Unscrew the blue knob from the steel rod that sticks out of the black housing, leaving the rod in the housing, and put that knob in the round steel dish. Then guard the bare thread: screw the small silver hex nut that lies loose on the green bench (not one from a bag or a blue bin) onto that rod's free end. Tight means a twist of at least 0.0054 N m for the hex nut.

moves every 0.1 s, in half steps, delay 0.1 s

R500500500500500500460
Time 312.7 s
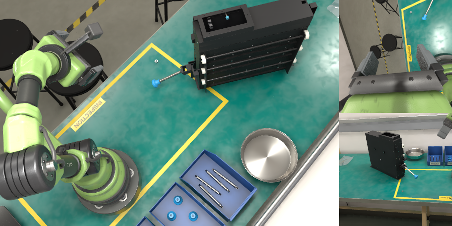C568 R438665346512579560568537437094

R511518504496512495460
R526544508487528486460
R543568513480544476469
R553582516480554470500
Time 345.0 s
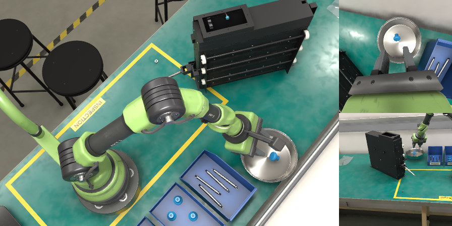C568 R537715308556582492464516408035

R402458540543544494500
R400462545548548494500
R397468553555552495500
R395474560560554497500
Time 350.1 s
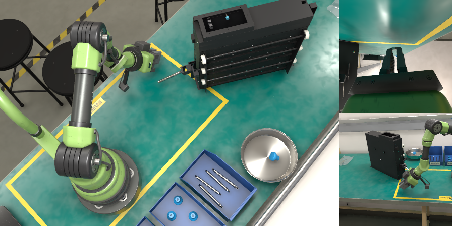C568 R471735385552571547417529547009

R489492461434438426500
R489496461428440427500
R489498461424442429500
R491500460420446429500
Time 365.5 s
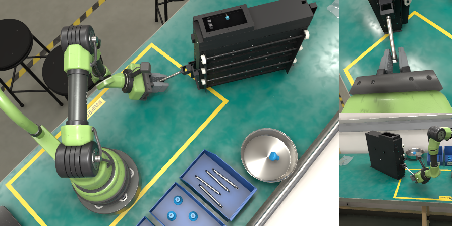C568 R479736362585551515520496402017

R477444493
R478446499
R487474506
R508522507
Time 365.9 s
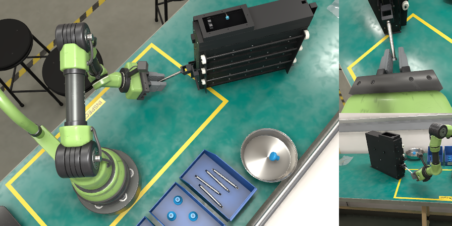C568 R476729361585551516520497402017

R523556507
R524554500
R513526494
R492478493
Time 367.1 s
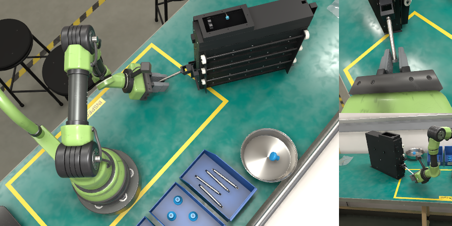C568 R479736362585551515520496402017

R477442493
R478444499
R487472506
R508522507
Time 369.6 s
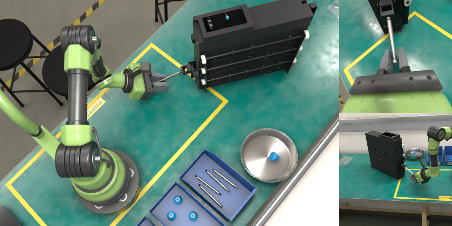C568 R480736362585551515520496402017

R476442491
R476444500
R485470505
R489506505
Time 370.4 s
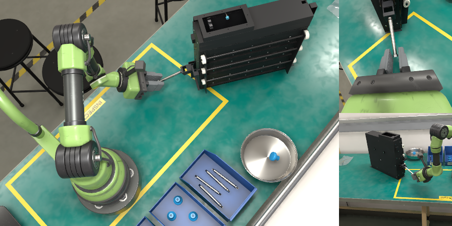C568 R475732361585551515520496402017

hold
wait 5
R500500500500500500491
hold
hold
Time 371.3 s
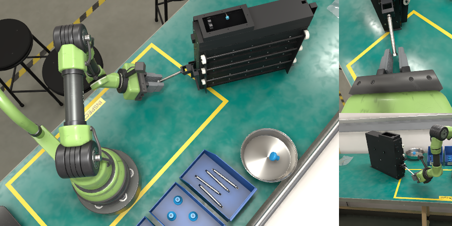C568 R475732361585551515520497402010

hold
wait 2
R499500503511496504500
R499500503522492505500
R500500504529488507500
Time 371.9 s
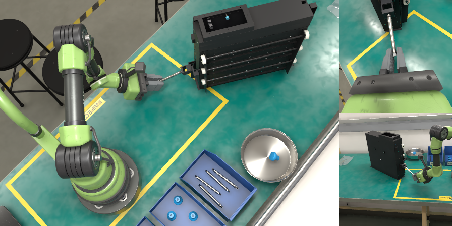C568 R475732361584551518521500402009

R500500504531486506500
R500500504532486508500
R500498504530486508500
R499500503522490505500
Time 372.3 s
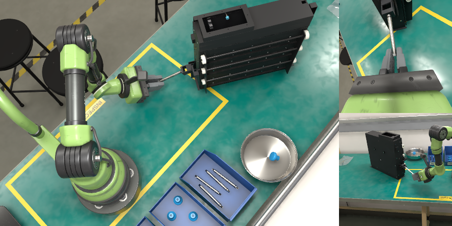C568 R475732362580550533528518406010

hold
hold
hold
hold
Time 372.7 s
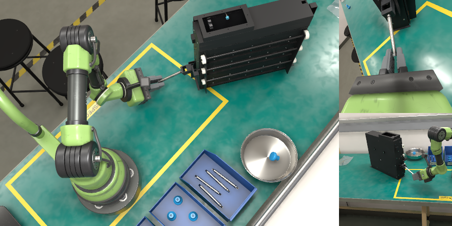C568 R475732362578548540531525408010

R500500500500500500516
hold
hold
hold
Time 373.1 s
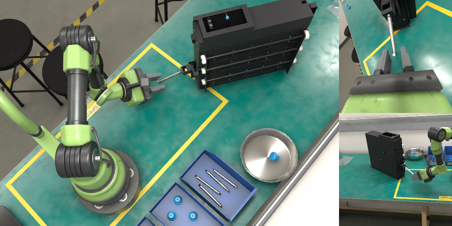C568 R475732362578548540531525408026

R496496500
R489492496
R481484491
R474474485
R465462481
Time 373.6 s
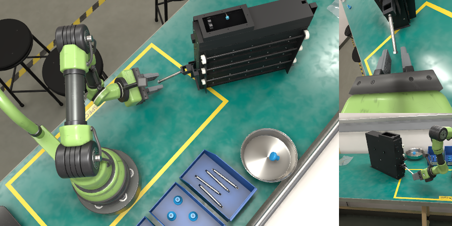C568 R472730361578548540531525408026

R460448479
R460438479
R462436480
R471448484
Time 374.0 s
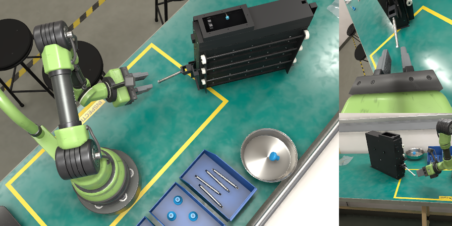C568 R465720357578548540531525408026

R483468490
R494486496
hold
hold
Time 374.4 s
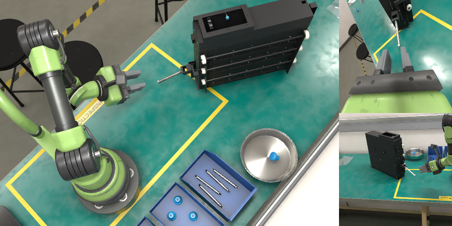C568 R463716356578548540531525408026

hold
hold
hold
hold
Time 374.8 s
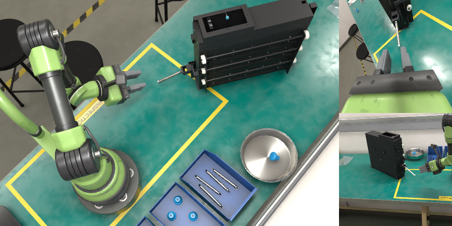C568 R463716356578548540531525408026

hold
hold
hold
hold
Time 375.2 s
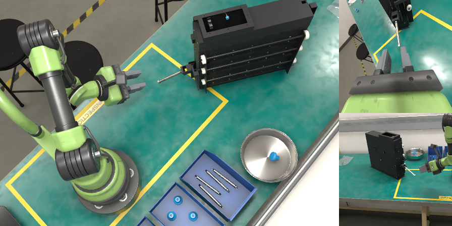C568 R463716356578548540531525408026

done
